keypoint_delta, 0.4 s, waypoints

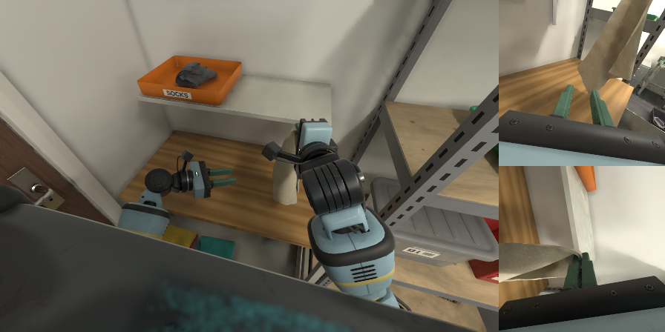R 119 285 382, -1 22 97, -1 -97 22, 3. L -61 491 413, 92 23 32, 33 1 -94, 30. Base. Head 15 47. Camera 1443, 0 73 68, 100 0 0

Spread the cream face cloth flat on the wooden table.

R498501500500504499500495501 L500499501500502499500501499 B500500500
